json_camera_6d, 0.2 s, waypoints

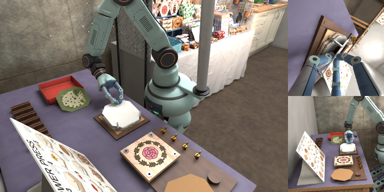R -121 28 870, 54 80 -25, 36 -49 -79, 4, tips 0 -12 147, 7 5 145, -7 5 145. Base. Camera 560, 1 -84 -54
{"arm": {"position": [-0.121, 0.028, 0.870], "rotation": [0.759, -0.338, 0.556, 0.363, -0.490, -0.793], "gripper": 0.004, "thumb": [0.000, -0.012, 0.147], "index": [0.007, 0.005, 0.145], "middle": [-0.007, 0.005, 0.145]}, "base": [0.000, 0.000, 0.000]}

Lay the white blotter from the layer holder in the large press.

{"arm": {"position": [-0.121, 0.026, 0.870], "rotation": [0.759, -0.338, 0.556, 0.365, -0.488, -0.793], "gripper": 0.018, "thumb": [0.000, -0.018, 0.146], "index": [0.014, 0.008, 0.147], "middle": [-0.014, 0.008, 0.147]}, "base": [0.000, 0.000, 0.000]}
